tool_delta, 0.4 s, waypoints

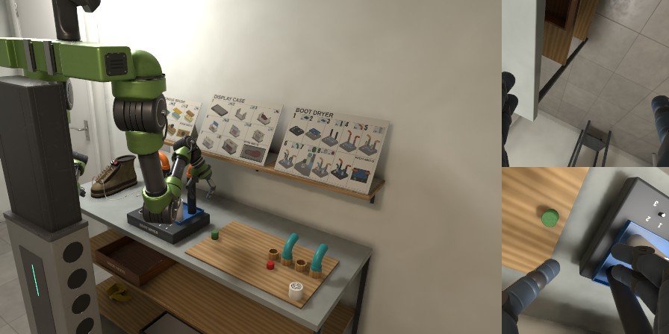R -197 680 1454, -5 100 8, -100 -5 5, 49, tips 0 -34 145, 12 33 146, -12 33 146. L -809 773 1515, -21 90 38, -35 29 -89, 126, tips 0 75 145, 12 -74 147, -12 -74 147. Base. Camera 1700, 1 35 94, 100 -4 0

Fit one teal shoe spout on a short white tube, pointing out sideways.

R572353491507491537501t500499500i500500500m500500500 L500500500500500500500 B500500500
